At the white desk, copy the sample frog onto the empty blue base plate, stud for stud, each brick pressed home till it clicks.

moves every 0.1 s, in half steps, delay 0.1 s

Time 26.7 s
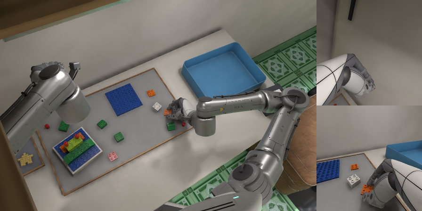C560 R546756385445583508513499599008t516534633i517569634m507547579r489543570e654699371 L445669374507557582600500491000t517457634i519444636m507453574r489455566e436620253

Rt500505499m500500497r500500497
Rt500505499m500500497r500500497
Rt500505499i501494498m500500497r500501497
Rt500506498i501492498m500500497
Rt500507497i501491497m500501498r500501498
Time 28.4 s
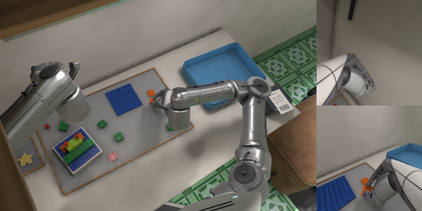C560 R525742390449583523542500591005t516537633i517567634m507549568r489547561e619707386 L445669374507557582600500491000t517457634i519444636m507453574r489455566e436621253

R419498513502540499500t501515495i503485495e354454513
R418502515500538500500t501515495e362430503
R418506515500538500500t501515495e367434492 L501498498
R416510515500538500500t501515495e372452483
R416516517500536500500t501515495e374466469
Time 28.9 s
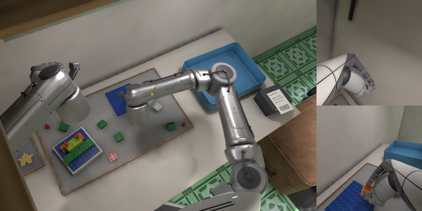C560 R504743395461583540571499570005t516537633i518567634m507549567r489547561e582694389 L445669374507557582600500491000t517457634i519444636m507453574r489455566e436620253

R418526517500534500500t501515495e381480465
R429530514500528500500t501515495e397486461
R447532509499520502500t501515495e422494466
R471522506501510502500t501515495e456498479
R489512501t501515495e480500490 Li500502499
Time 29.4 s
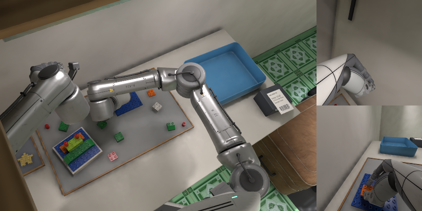C560 R484751400474583550588499547005t516537633i519567634m507549567r489547561e552688380 L444669373507557582600500491000t517457634i519444636m507453574r489455566e436620253

R500500500t501512496i501488496r500500499e494500498
Rt500506498i500494498e499508502
Rt499503499i499497499
Rt499503499
R502500501496502501500t500503499
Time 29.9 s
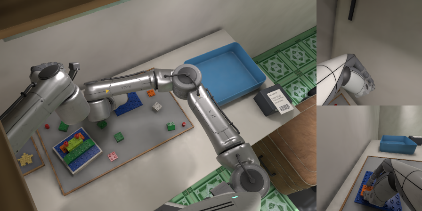C560 R483751400474582550588499547005t516537633i518567634m507549567r489547560e552688380 L445669373507557582600500491000t517457633i518444635m507453574r489455566e436620253

R506506502492506500500t499503499e497498497
R508510502489506501500t499503499
R504508501494504500500t499503499e495494496 Le498504506
R504506501t499503499e493492496
R504500501t499503499e493486496
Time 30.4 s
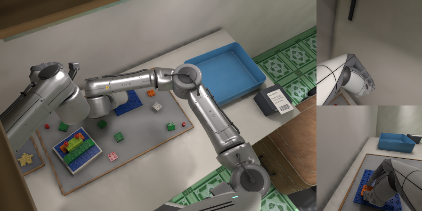C560 R484753401476585546590502543005t516536633i517567634m507549567r489547560e552687379 L445669374507557582600500491000t517457633i518444635m507453574r489455566e436620253

Rt499503499e499488498 Li501503499
R502500501t500505499i501496499
R498500501t499504499i500497499e487492494
R496500499t499504499e488488492 Li500503499
R497500495t500503499e490488493
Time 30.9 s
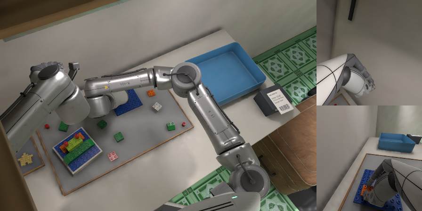C560 R484754401476585547590502543005t516536633i517567634m507549567r489547560e550684379 L445669373507557582600500491000t517457633i519444635m507453574r489455566e436620253

R502500492t500503499e493488494
Rt500505498i501494498e493490496
R507498498t500503499i501496499e497488497
R506502500t500503499e497490497
R504506501t499504499e493498496
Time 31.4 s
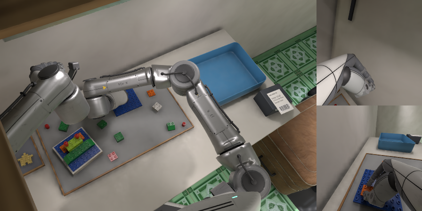C560 R484754401476585547590502543006t516536633i517567634m507549567r489547560e549680378 L445669374507557582600500491000t517457633i519444635m507453574r489455566e436620253

R502512501t500506498i500495498e489504495
R500516500t500508498i500493498e491508495
R499520502t500511497i501491497
R502522501t500512496i501488496
R502526501t501514496i502486496
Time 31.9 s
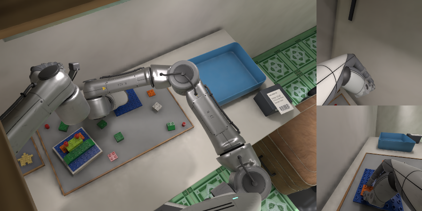C560 R484755401476585547590502543006t516536633i517567634m507549567r489547560e548678377 L445669373507557582600500491000t517457633i519444635m507453574r489455566e436620253

Rt501515495i502485495
Rt501515495
Rt501515495
Rt501515495
R502518501t500513496i501487496m500500501r500500501
R500506500498500499500t499500499i500499499m500499505r500498505
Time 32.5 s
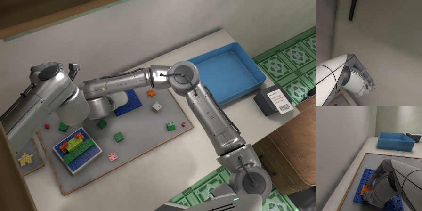C560 R484755400476585548590502543005t516537633i518567634m507549567r489547560e548679377 L445669373507557582600500491000t517457633i519444635m507453574r489455566e436621253

R501498498500500500500t497485501i499513501m500498508r500497507
R501494498t496479502i498519502m500497509r500499506
R503484497t496477502i498521502m500500504r500499506
R506466493t498488500i499509500m500501505r500499505
R506454479503496503500t499497500e503466497
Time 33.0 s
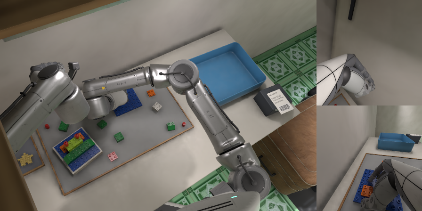C560 R484753400476585547590502543035t513516634i516587636m507547577r489544569e548677377 L444669374507557582600500491000t517457633i519444635m507453574r489455566e436620253

R501448454507490506500i500499500e495448488
R498454429512484508500e489446482
R497468412516480511500e478452475
R498486401517478513500e465456464
R497498397519476514500
